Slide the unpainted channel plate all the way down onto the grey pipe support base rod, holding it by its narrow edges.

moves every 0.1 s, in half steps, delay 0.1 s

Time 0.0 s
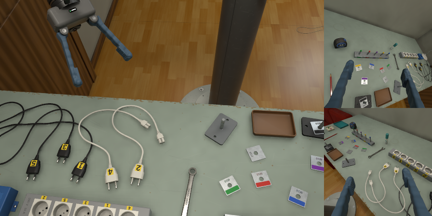C557 R457616351545563437426487434124e420607469 L605603312444559442417463542124e694602404

hold
Re492484506
Re480460512
Re470438518
Re468426520
Re470424518
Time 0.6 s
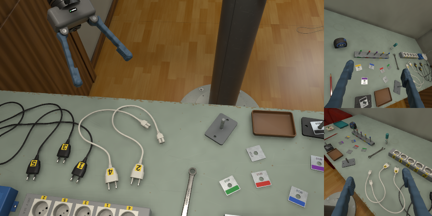C557 R457616351545563437426487434124e417602470 L605603312444559442417463542124e694602404

Re474426514
Re478430512
Re482436508
Re484440506
Re488446504
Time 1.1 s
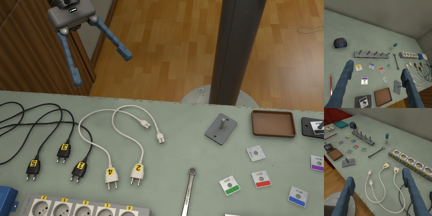C557 R457616351545563437426487434124e412587473 L605603312444559442417463542124e694602404

Re490452502
Re492456502
Re492460500
Re494462500
Re496466500
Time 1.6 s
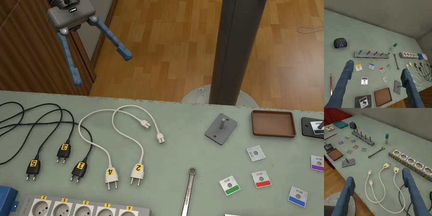C557 R457616351545563437426487434124e410577473 L605603312444559442417463542124e694602404

Re496468498
Re496470498
Re498470498
Re498472498
Re498472498
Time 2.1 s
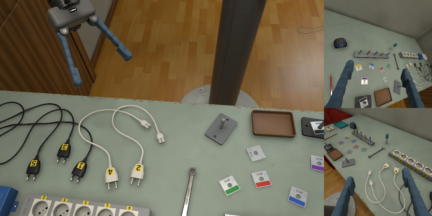C557 R457616351545563437426487434124e409570473 L605603312444559442417463542124e694602404

Re498474496
Re498474496
Re498474496
Re500474496
Re500474496
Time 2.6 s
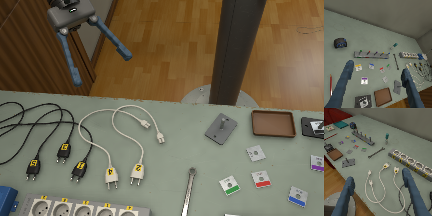C557 R457616351545563437426487434124e409564472 L605603312444559442417463542124e694602404

Re500472494
Re500472494
Re500470494
R506502498500500498460
R520504494498498494460
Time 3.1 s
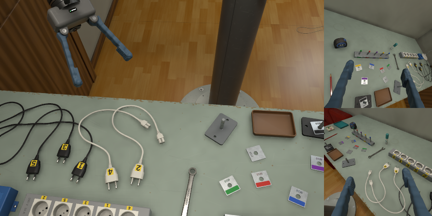C557 R457616351545563437426487434124e409559471 L605603312444559442417463542124e694602404

R546508486494494486460
R576514476488490476460e498514460
R604520468484488466460e500530444
R622524459484490460460e502552432
R630526457488496456460
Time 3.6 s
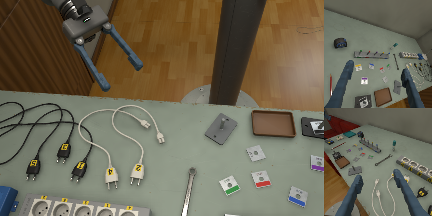C557 R471618347557552436428494431073e408559465 L605603312444559442417463542124e694602404

R634528455494500456475
R634532455500506458500
R634534455506510464500
R632536455512514470500
R632538457518518476500
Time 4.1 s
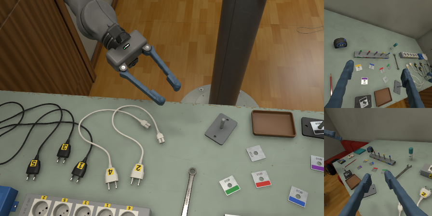C557 R498625337568533434428513432035e411575449 L605603312444559442417463542124e694602404

R632544455522522486500e547500364
R630548455524524496500e561474346
R626556455526526508500
R620562457526526518500
R612566460526526528500
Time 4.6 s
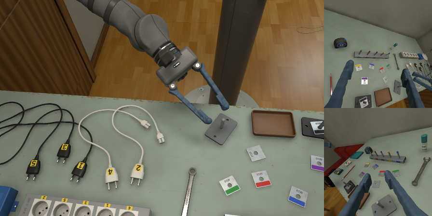C557 R523633329562537430421528445035e422576421 L605603312444559442417463542124e694602404

R602570462522526536500
R592572464518526542500
R582574466514524544500
R570576470510522542500
R558576474506516534500
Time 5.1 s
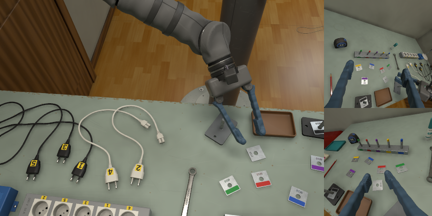C557 R546649320535561428407512465035e451566389 L605603312444559442417463542124e694602404

R542574480502512524500
R526562486
R514544492
hold
hold
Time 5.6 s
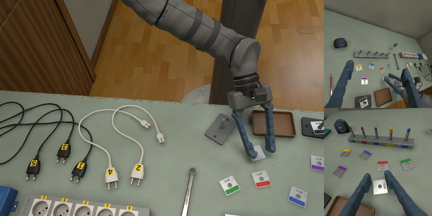C557 R553662317521565427404500472035e471572380 L605603312444559442417463542124e694602404

hold
hold
R498510498
R498522500500502500500
R498528500
R500528500
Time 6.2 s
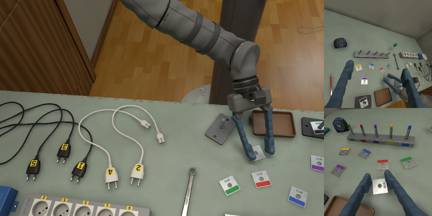C557 R553665316521565427404500472035e472574380 L605603312444559442417463542124e694602404

R500522500
R498518500
R494510500500502500500
R486510500502506500500
R466510498502512500500
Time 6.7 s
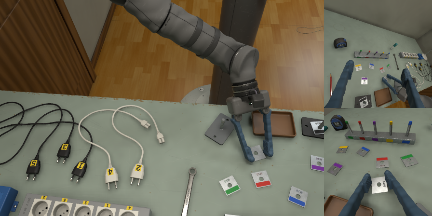C557 R552668316520565427404500473036e473577380 L605603312444559442417463542124e694602404

R442510496502518500500
R414508492502524500500
R396508492502530502500e458500516
R384508495502532502500e452498520
R382508503500532502500e450500522
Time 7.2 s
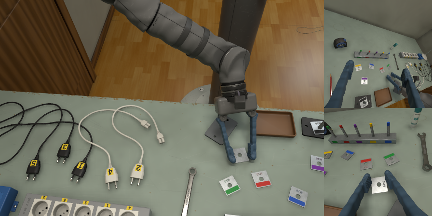C557 R539668315510565425401501487036e467578383 L605603312444559442417463542124e694602404

R388508512500528502500
R398508526500524502500
R406508546502520502500
R412508564502516502500
R424508578502514502500
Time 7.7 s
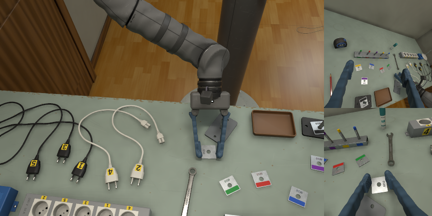C557 R517668319497565424400501505036e455578388 L605603312444559442417463542124e694602404

R442508586502510502500
R462508594502508502500e458514534
R476508602e458534542
R490510612e460554552
R499510616504504500500
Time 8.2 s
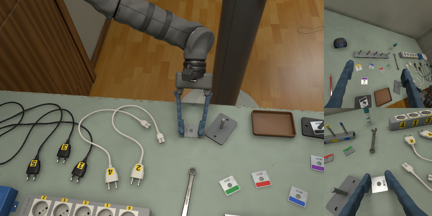C557 R508668337492565424401500511037e444580397 L605603312444559442417463542124e694602404

R504508608
R506508592
R506508566
R502508542
R502508524502500500500
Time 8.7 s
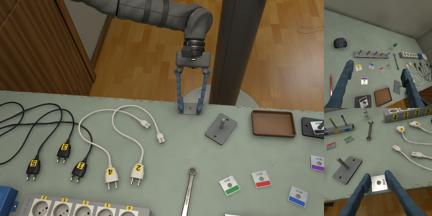C557 R508668356491565425401500512037e438590405 L605603312444559442417463542124e694602404

hold
hold
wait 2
R500508512
R502508518502502500500
R502508520
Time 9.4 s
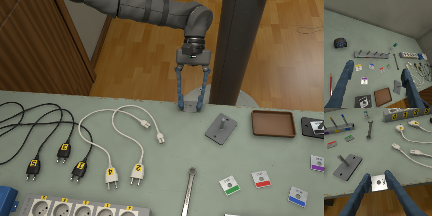C557 R508668357491565424401500512037e438592406 L605603312444559442417463542124e694602404

R502506516502502500508
R500502510502502500500
R500498508502502500512
hold
hold
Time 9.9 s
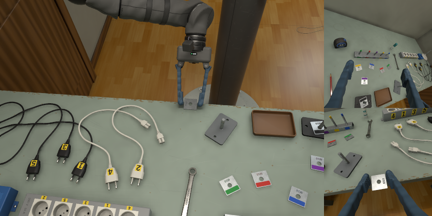C557 R509668360490565425401500513048e438594407 L605603312444559442417463542124e694602404

R500498500
R500498502
R500498506500498500500
R502498512
R502502518
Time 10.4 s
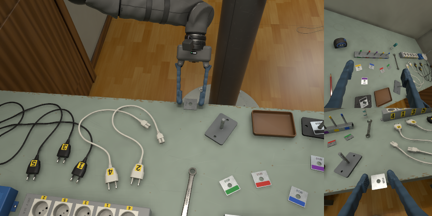C557 R509667361490565425401500513049e438594407 L605603312444559442417463542124e694602404

R504504518500498500500
R502508514
R500510506500498500500
hold
hold
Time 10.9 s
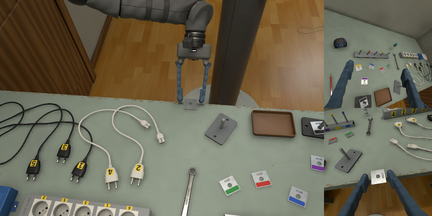C557 R509669364491565425401500512049e437595409 L605603312444559442417463542124e694602404

R500502500
hold
hold
R500500500500500500479
hold
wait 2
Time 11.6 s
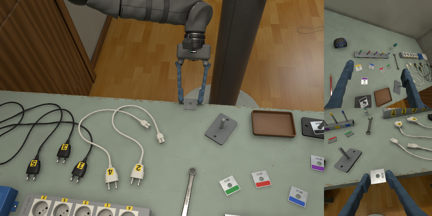C557 R509669364491565425401500512039e437595409 L605603312444559442417463542124e694602404

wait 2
R500494498
R500482496e500486494
R502460490500498500500e496470490
R506434482500494500500e490450486
R520416470500488500500e492432478
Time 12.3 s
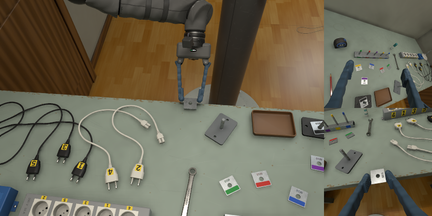C557 R509667363491565425401500511038e437594408 L605603312444559442417463542124e694602404

R536412454500482500500
R558426440500476500500
R576452426500474500500
R582478422500474500500
R578500424500478500500
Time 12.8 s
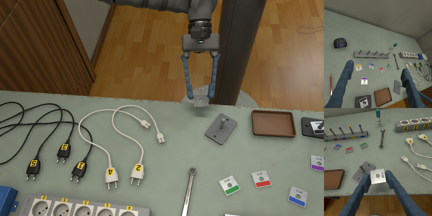C557 R517651354501566424400500499038e438579401 L605603312444559442417463542124e694602404

R562512440500482500500
R544518458
R526518476
hold
hold
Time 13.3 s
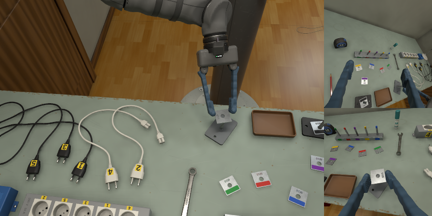C557 R530653342509566425401499488038e447577393 L605603312444559442417463542124e694602404

hold
hold
R498502500
R498504500
R498506500
R500508500
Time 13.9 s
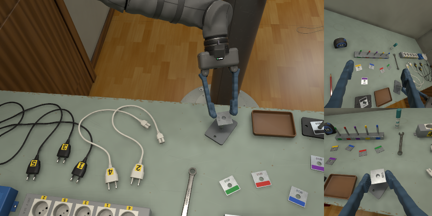C557 R530654341509566425401500487038e447578393 L605603312444559442417463542124e694602404

R500508500
R500508500
R500506500
R500508500
R500508500
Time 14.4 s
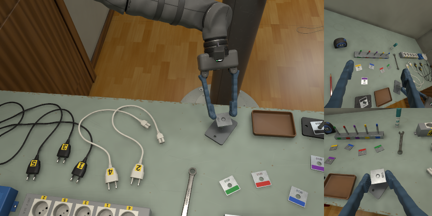C557 R530655341509565425401500488038e447579393 L605603312444559442417463542124e694602404

R500510500
R500510500
hold
hold
hold
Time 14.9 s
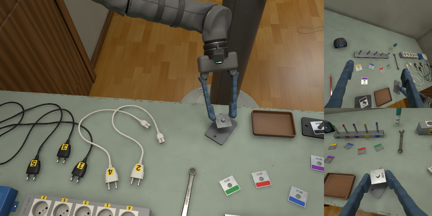C557 R530657341509566425401500488038e448580393 L605603312444559442417463542124e694602404

hold
R500508500
R500516500
R500528502
R500534500e508516500
R500538500
R500534500
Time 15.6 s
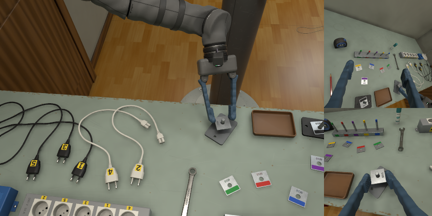C557 R530661341509566425401500488038e448583394 L605603312444559442417463542124e694602404

R500526502
R500516500
R500510500
R500504500
hold
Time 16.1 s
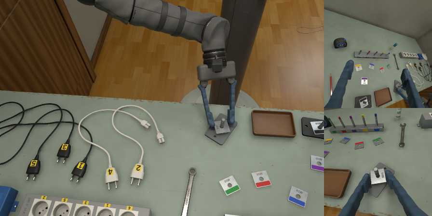C557 R530666341509565425401500488038e450585394 L605603312444559442417463542124e694602404

hold
R500500500500500500510
R500500500500500500507
hold
hold
R500498500500500500514
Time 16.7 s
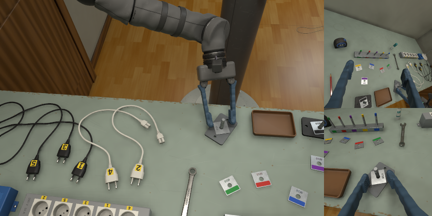C557 R530666341509566425401500487046e450586394 L605603312444559442417463542124e694602404

R500484502
R498466508
R498434520
R496408536
R494390552e472440506
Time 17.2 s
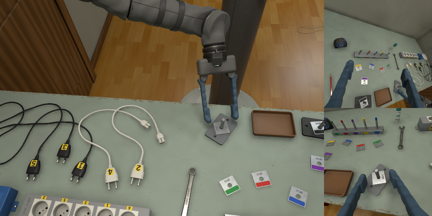C557 R530660343509565425401500487060e448583394 L605603312444559442417463542124e694602404

R492392562
R492414556
R494440544
R496468526
hold
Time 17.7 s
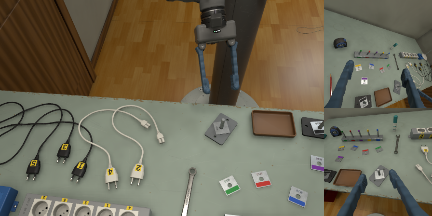C557 R528641354510566425401500487060e443573396 L605603312444559442417463542124e694602404

R500496504
hold
hold
hold
hold
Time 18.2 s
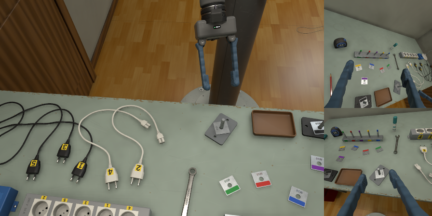C557 R528640355509566425401500487060e443572396 L605603312444559442417463542124e694602404

hold
hold
hold
hold
hold
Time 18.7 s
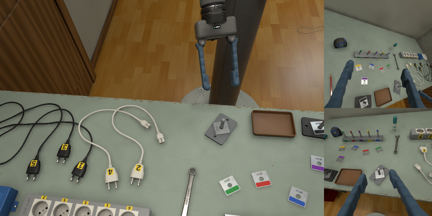C557 R528640355509566425401500487060e443572396 L605603312444559442417463542124e694602404

done
